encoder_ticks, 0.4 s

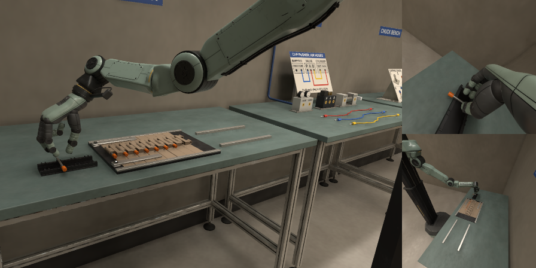R joints -7 47 44 36 -77 -70, 753 207 65, -1 2 -100, 28 96 2, 19, tips 19 37 149, 30 75 150, 8 75 150, -13 48 80. Torso joints 710. Camera -80 638 403, 57 -76 -30, -79 -62 7
1971,2580,2551,2456,1168,1247,19,19,37,149,30,75,150,8,75,150,-13,48,80,710

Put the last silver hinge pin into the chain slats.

1946,2627,2443,2467,1239,1226,20,19,37,149,30,75,150,8,75,150,-13,49,79,710
